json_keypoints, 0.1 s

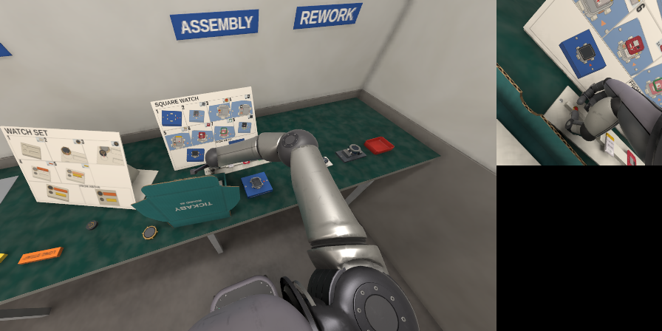R 617 -14 13, 0 8 -100, 100 0 0, 6, tips 14 26 90, 15 53 91, 5 37 62, -8 34 56. Base. Head -19 51. Camera 124 -26 615, 60 -20 -78, -32 -95 0
{"arm": {"points": [616.9, -23.1, 132.9, 603.7, -14.1, 13.3, 630.2, -14.0, 13.3], "thumb": [14.4, 25.6, 90.1], "index": [15.0, 52.8, 91.3], "middle": [5.3, 36.5, 62.4], "ring": [-8.4, 33.9, 55.6]}, "base": [0.0, 0.0, 0.000], "head": [-0.326, 0.889]}

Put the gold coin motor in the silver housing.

{"arm": {"points": [616.9, -23.1, 132.9, 606.6, -14.1, 13.2, 627.2, -14.1, 13.2], "thumb": [14.4, 29.6, 90.1], "index": [15.0, 48.8, 91.3], "middle": [5.3, 36.5, 62.3], "ring": [-8.4, 33.9, 56.4]}, "base": [-0.1, 0.0, 0.000]}
